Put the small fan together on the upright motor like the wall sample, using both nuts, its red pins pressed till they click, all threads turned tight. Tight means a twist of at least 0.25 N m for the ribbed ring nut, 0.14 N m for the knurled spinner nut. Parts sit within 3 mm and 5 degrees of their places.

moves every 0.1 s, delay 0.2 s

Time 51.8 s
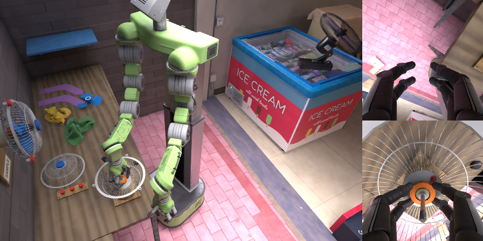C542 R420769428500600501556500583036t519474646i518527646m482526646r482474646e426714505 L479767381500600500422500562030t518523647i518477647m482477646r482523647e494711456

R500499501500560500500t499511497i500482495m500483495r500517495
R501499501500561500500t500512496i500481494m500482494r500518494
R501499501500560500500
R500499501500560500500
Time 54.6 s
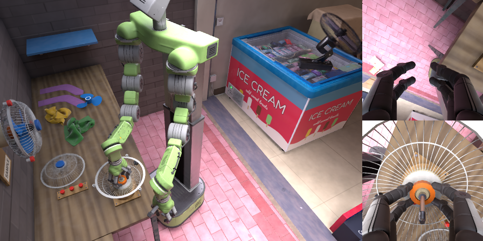C542 R420769428500600500440500420035t519474646i518526646m482525646r482474646e426721504 L479768381500600500422500562030t518523647i518477647m482477646r482523647e494711456

Rt500499500i500501500m500501500r500499500
Rt500499500i500501500m500501500r500499500
Rt500498500i500502500m500501500r500498500
Rt500498500i500502500m500502500r500498500
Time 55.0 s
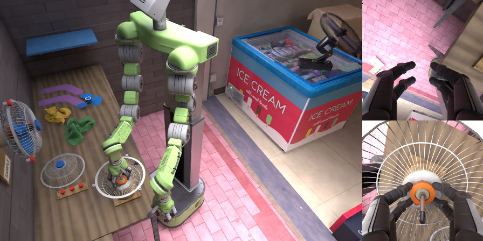C542 R420769428500600500434500425039t519473646i518528646m482527646r482472646e426721504 L479768381500600500422500562030t518523647i518477647m482477646r482523647e494711457

R500499501t500496500i500504500m500504500r500496500
Rt500497500i500503500
Rr500499500
Rt500499500i500502500m500502500r500499500
Rt499499500
R500497502500496500500
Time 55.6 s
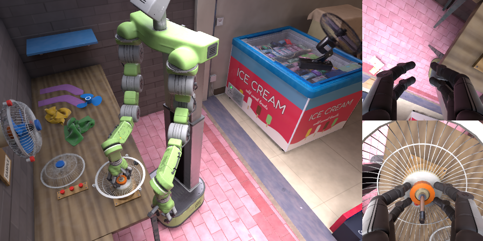C542 R420769428500600500434500425047t519469646i518531646m482531646r482468646e426721504 L479768381500600500422500562030t518523647i518477647m482477646r482523647e494711456

R500495502500489500500t500499500m500501500
R500496501500475500500
R500499501500462500500
R500499502500455500500
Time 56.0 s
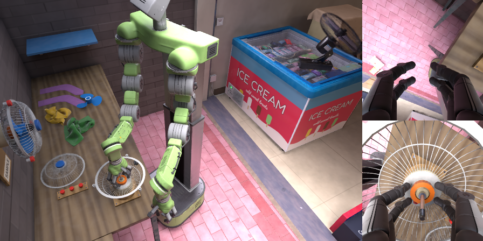C542 R420767428500600500455500411049t519468646i518532646m482532646r482468646e426720504 L479768381500600500422500562030t518523647i518477647m482477646r482523647e494711456

R500500502500453500500
R500501501500453500500
R501503502500457499500t500502500i500498500m500498500r500502500
R501502502500473499500t500507500i500492500m500492500r500508500
